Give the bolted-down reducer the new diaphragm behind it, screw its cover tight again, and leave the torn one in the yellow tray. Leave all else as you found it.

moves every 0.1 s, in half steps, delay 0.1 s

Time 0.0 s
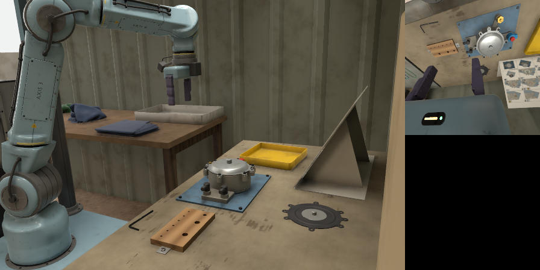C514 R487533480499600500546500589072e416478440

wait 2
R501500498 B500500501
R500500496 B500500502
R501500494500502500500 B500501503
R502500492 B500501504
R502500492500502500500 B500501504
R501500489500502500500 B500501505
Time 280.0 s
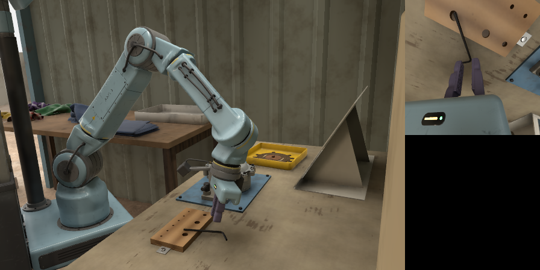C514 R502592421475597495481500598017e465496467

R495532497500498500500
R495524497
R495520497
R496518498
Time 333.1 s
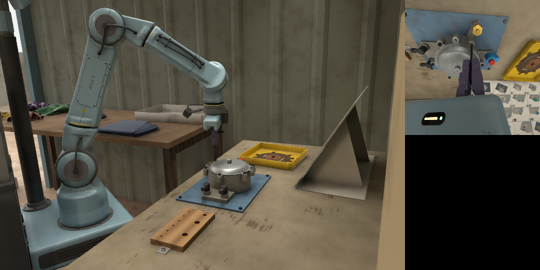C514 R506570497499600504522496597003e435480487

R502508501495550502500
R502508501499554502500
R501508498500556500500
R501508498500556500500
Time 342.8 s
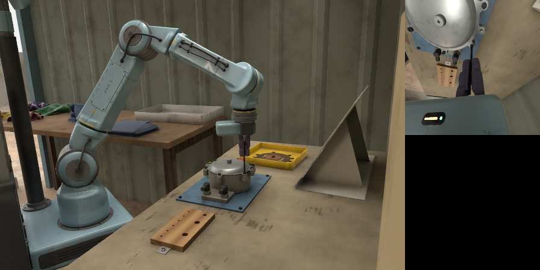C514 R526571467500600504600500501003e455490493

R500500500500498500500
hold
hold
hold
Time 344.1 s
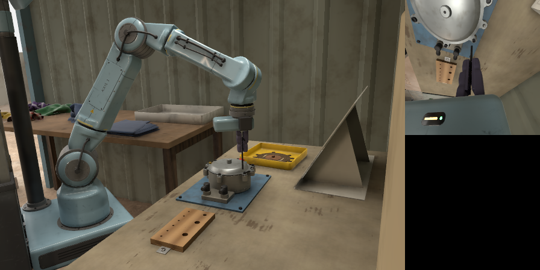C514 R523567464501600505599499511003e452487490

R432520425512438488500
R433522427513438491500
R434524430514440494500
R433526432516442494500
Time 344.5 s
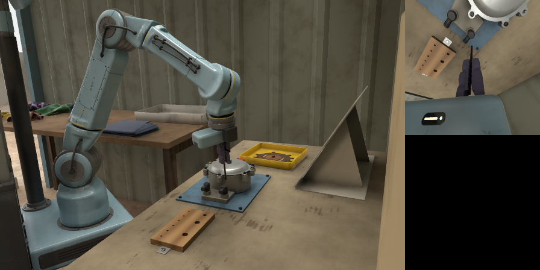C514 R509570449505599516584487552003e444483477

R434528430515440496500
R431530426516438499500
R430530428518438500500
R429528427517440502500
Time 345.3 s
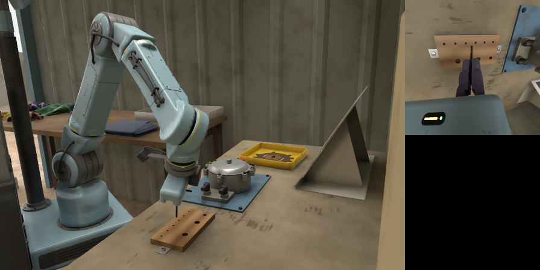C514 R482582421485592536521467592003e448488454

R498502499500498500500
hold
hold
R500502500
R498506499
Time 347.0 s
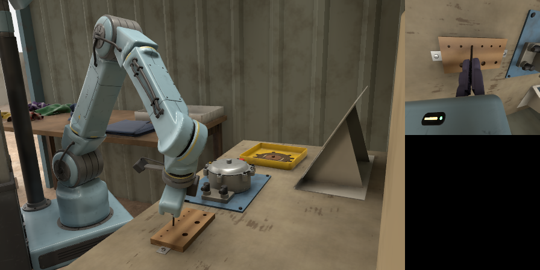C514 R480586420485592535518467593003e449489453

R500500504481500493500
R500500504481500493500
R500500504481500493500
R500500504481500493500
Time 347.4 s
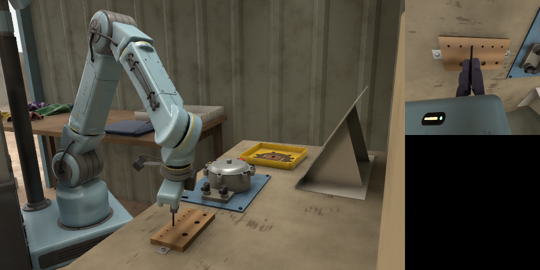C514 R480586422489597521517481597003e444485460

R498500504481500493500
R500500504483500494500
R500500504483500494500
R499500506483500494500
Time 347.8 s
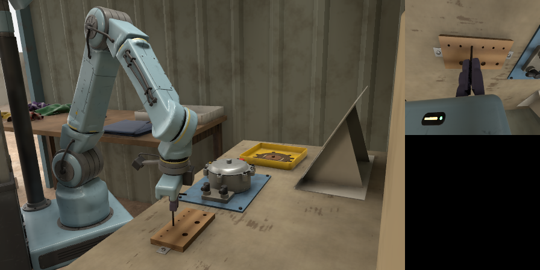C514 R479586423492599511516491598003e441483464

R497502505486500493500
R498506504491500496500
R499508502
hold
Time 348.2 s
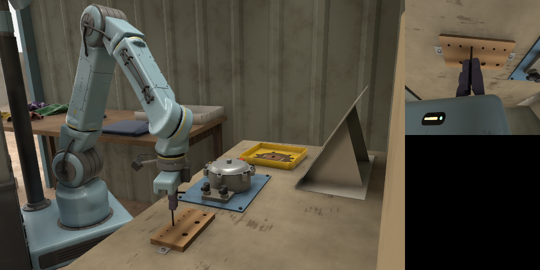C514 R479587424496600501516500599003e438481467

R500502500
hold
hold
R500502500500500500514
hold
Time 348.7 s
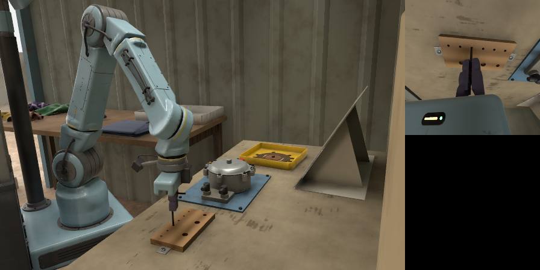C514 R479588424496600500516500599003e439481467

hold
hold
R501500503
R501500507
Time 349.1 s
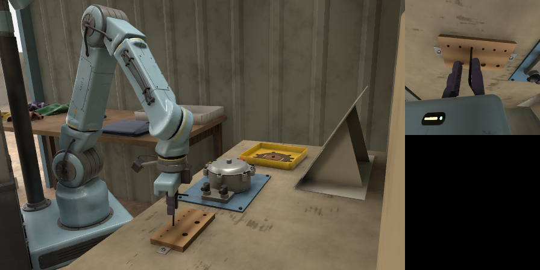C514 R479588424496600500516500599020e439481467

R502494510
R502472505
R501450503
R502442501
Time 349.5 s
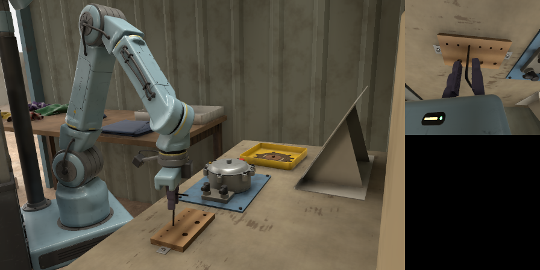C514 R479582426496600500516500599020e435480469

R502450501
R503474499
R500492500
hold
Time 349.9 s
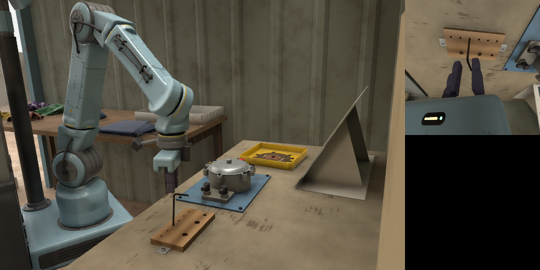C514 R480575426496600500516500599020e431478470

R500500500
R503500499498504499500
R505500503489524495500
R506498505481544489500
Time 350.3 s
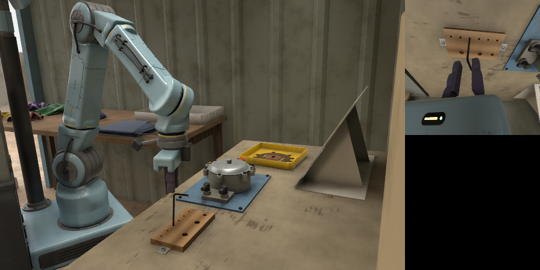C514 R480575426497600499520502598020e431478470

R506498505476550486500
R507498504478548487500
R506498505478548487500
R505496503478548487500
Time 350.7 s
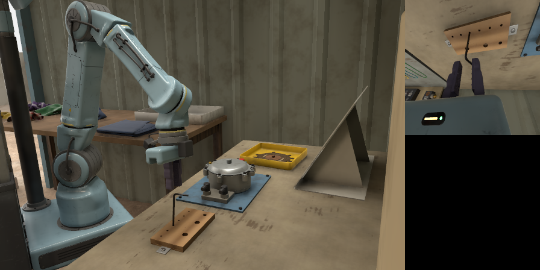C514 R481575427503598482554514583020e426477474

R506496505478550487500
R506498505478550487500
R505496504478550487500
R505496504478550487500
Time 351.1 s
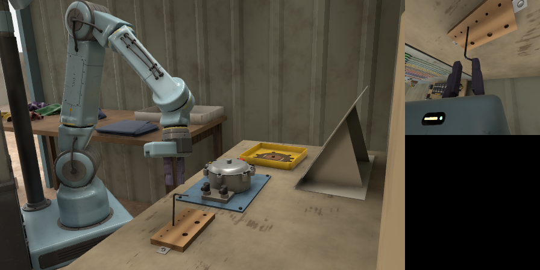C514 R483574428502593464581519555020e425477478

R505496504476552486500
R504496506474556485500
R502500505475556483500
R501510503475558483500
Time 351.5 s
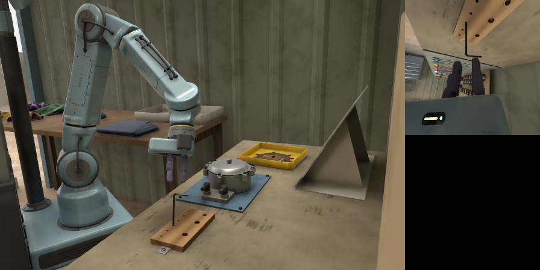C514 R483573429492584446598515509020e431478485

R500522496478548487500
R499536488487526494500
R495534487496508498500
R497518492
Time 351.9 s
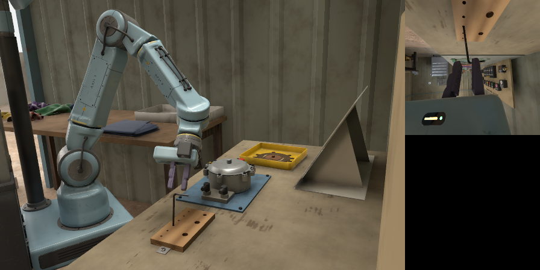C514 R483580427484578440598509485020e443483491

hold
hold
R496508494
R493518488501500498500
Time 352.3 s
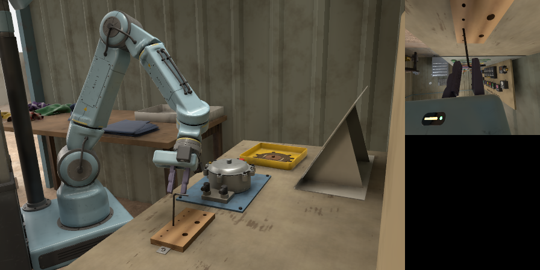C514 R483580427484578440598509485020e443483491

R490520484
R492518485
R491510491
R489502499
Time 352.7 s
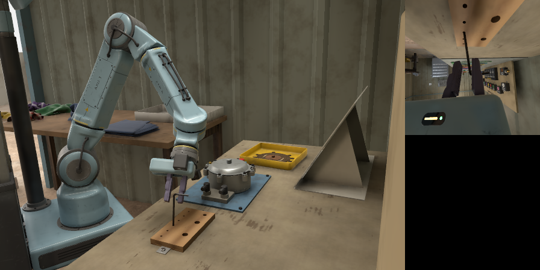C514 R481584424484579440599509485020e446484490

hold
hold
hold
R498500499500500500480
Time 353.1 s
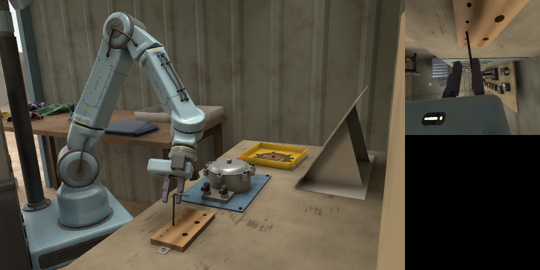C514 R480584424484579440599509485020e446484490

hold
R500500500
hold
hold
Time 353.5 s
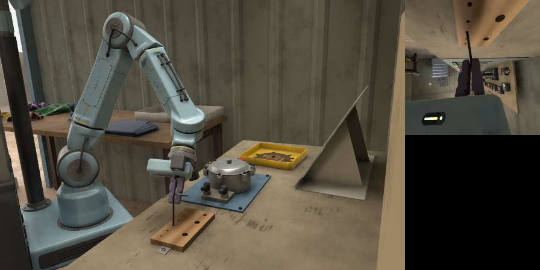C514 R480584424484579440599509485004e445484490

hold
hold
hold
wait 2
R497496501496500494500
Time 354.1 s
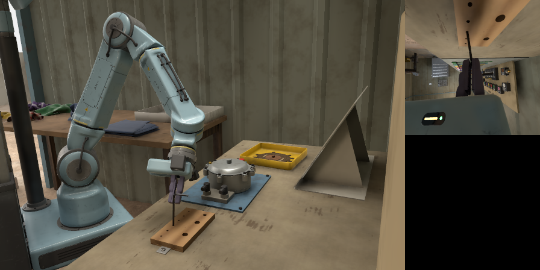C514 R479584424484579440599509485003e446484490

R496492503495500488500
R494484504495500488500e477492515
R494478504497502492500e469488505
R486480506513504491500e448476470
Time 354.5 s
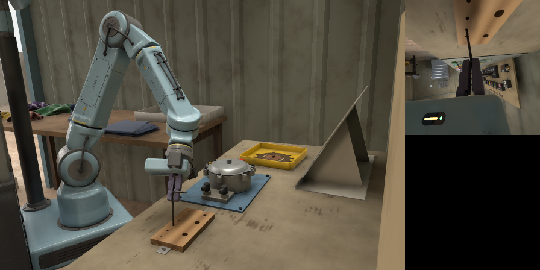C514 R479582424489578438599502485003e442483492

R477490506531508486500
R471504508543510485500
R471514510547508485500
R471516510548508483500
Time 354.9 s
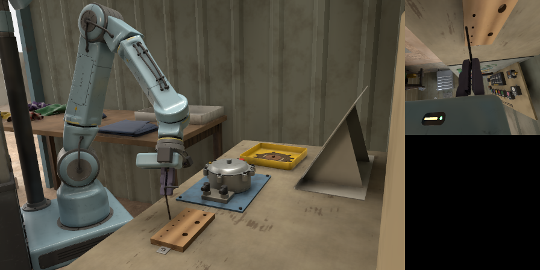C514 R474580426494589455598496479003e430478483

R470516512548510483500
R472516513548510483500
R472516513548510483500
R472514513549510482500
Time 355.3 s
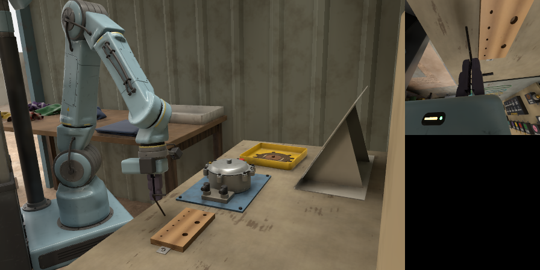C514 R468584429504599489595493470003e423476474

R472514513549508482500
R469514514553508482500
R466514515559510480500
R465514512562512477500
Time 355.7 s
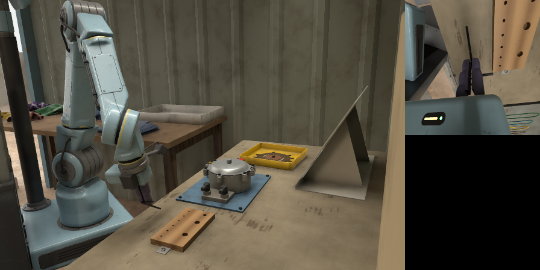C514 R461587432518595525591493460003e426478467

R465520512562512477500
R466528510560512478500
R477542506540508486500
R492552503516504494500
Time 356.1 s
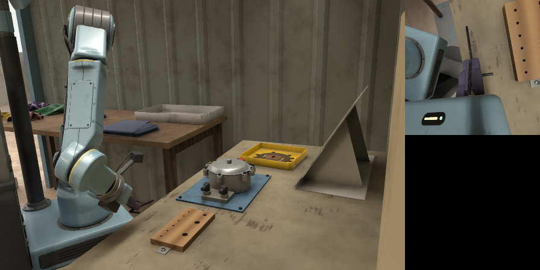C514 R454591434537570561586499449003e436486446

R498544504
R497528501
R498512499
R500504500500498500500
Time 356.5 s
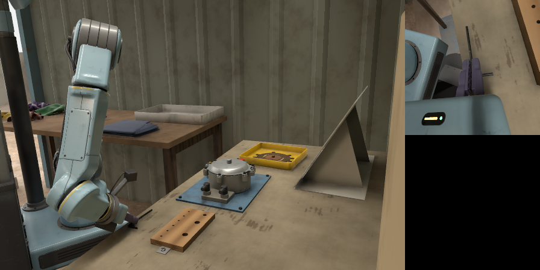C514 R453600435540564565585500447003e442493435

hold
hold
R500500500500500500500
hold
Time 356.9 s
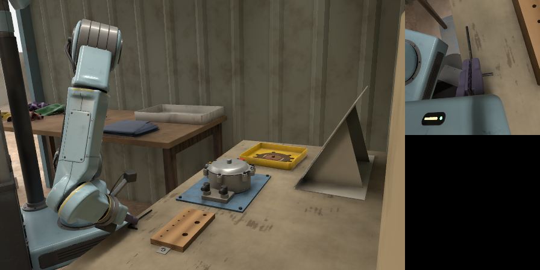C514 R453600435540563566585500448003e442494434

hold
hold
R500500500500500500510
R500500500500500500509
hold
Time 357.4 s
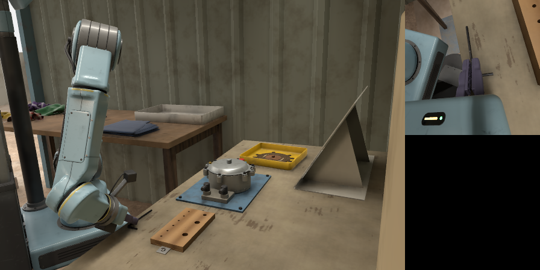C514 R453600435540563566585500448004e442494434

hold
R503502499
R505504498
R506498496497500501500
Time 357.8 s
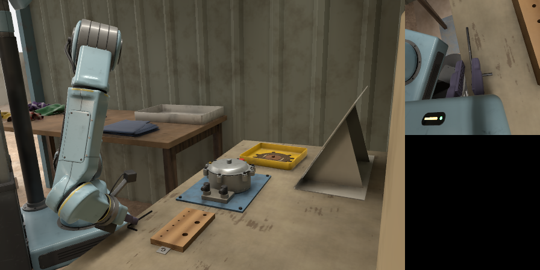C514 R453600435540563566585500448016e442494434

R506476496
R502450496494500504540
R494428490484500510540
R490416484472500515540
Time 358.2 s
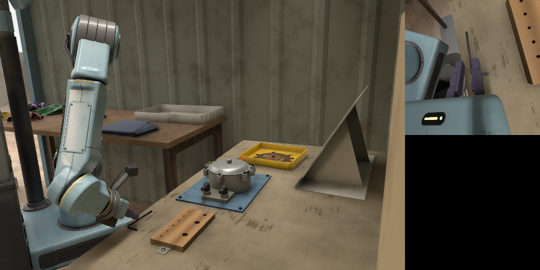C514 R454595434539566564585500448018e439490440

R485408480466500519540
R486410478464500523530
R489422481468500520500
R492440485473500514500
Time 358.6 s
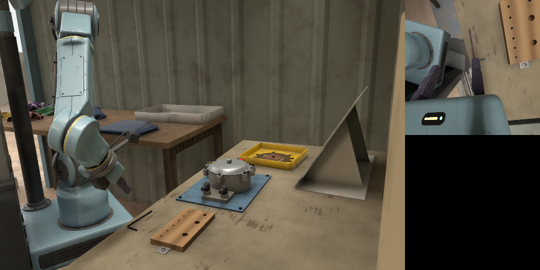C514 R451575430528584547585500448070e420477463

R496468489485502508500
hold
R500500500
hold
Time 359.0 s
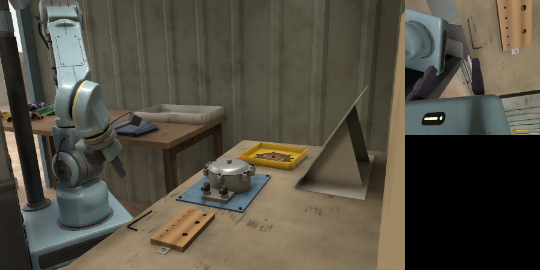C514 R450567427522591535585500447072e410475470

hold
hold
hold
hold
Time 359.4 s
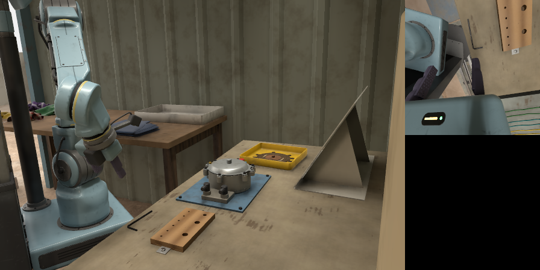C514 R450567427522591536585500447072e410475470

hold
hold
hold
hold
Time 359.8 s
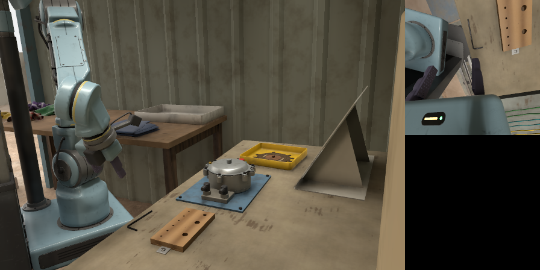C514 R450567427522591536585500447072e410475470

done
